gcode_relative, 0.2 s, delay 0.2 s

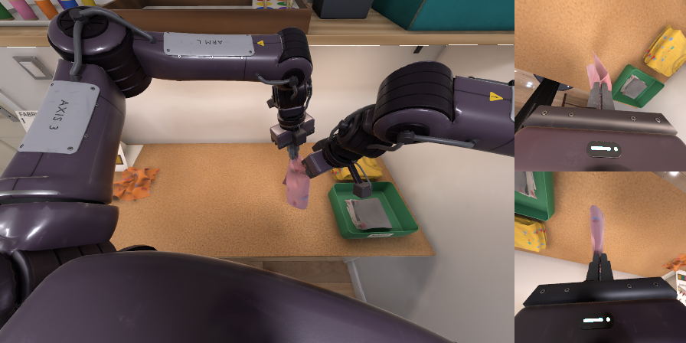R 440 -55 338, 27 21 -94, -65 76 -2, 2. L 505 1 322, 3 -20 -98, 64 -75 17, 2. Base. Camera 128 19 728, 57 15 -81, 26 -97 0

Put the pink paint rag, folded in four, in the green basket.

T1 G91 G1 X-2.6 Y-23.7 Z-12.9 A-0.7 B-0.4 C-2.6 S0.0
T2 G91 G1 X-1.0 Y-27.5 Z-12.4 A0.6 B1.4 C-2.8 S0.8
